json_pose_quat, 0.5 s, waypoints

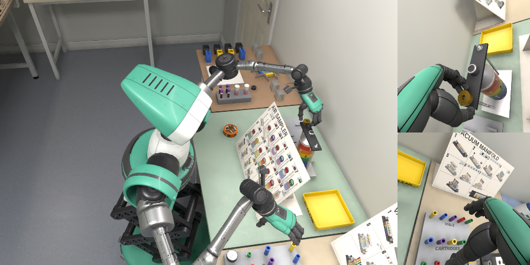R 475 -213 248, 0 0 -100, 100 0 0, 96, tips 15 -12 123, 21 106 124, 4 106 125, -13 107 122, -28 104 102. L 556 345 221, -2 1 -100, -85 53 2, 33, tips 15 -23 124, 24 -70 125, 6 -72 125, -10 -43 56, -22 -42 51. Base. Camera 336 -745 1188, -16 67 -72, 97 25 2
{"right": {"position": [0.475, -0.213, 0.248], "rotation": [0.001, -0.708, -0.707, 0.001], "gripper": 0.096, "thumb": [0.015, -0.012, 0.123], "index": [0.021, 0.106, 0.124], "middle": [0.004, 0.106, 0.125], "ring": [-0.013, 0.107, 0.122], "little": [-0.028, 0.104, 0.102]}, "left": {"position": [0.556, 0.345, 0.221], "rotation": [0.009, 0.485, -0.874, -0.008], "gripper": 0.033, "thumb": [0.015, -0.023, 0.124], "index": [0.024, -0.070, 0.125], "middle": [0.006, -0.072, 0.125], "ring": [-0.010, -0.043, 0.056], "little": [-0.022, -0.042, 0.051]}, "base": [0.000, 0.000, 0.000]}

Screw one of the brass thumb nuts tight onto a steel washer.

{"right": {"position": [0.475, -0.214, 0.248]}, "left": {"position": [0.557, 0.342, 0.222], "rotation": [0.001, 0.863, -0.505, -0.004], "gripper": 0.034, "thumb": [0.016, -0.023, 0.124], "index": [0.024, -0.071, 0.125], "ring": [-0.010, -0.042, 0.064], "little": [-0.021, -0.039, 0.058]}}
